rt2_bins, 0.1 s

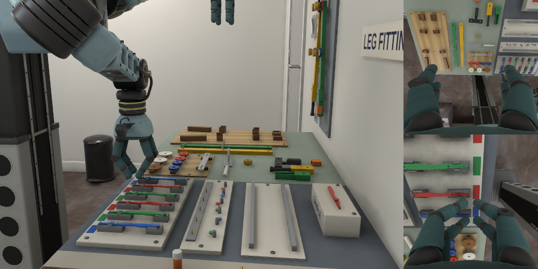R 252 -139 37, 0 1 -100, -100 1 0, 8, tips 19 -12 131, 19 12 131, -19 12 131, -19 -10 130. L 434 126 386, 0 0 -100, 0 -100 0, 112, tips 19 66 131, 19 -66 131, -19 -66 131, -19 66 131. Base. Camera 515 -957 316, -13 97 -23, 99 13 -1

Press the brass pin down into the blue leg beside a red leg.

0 128 127 127 128 128 128 236 128 128 128 128 128 128 128 128 128 128 127 128 128 128 128 128 128 128 0 128 128 128 128 128 128 128 128 128 128 128 128 128 128 128
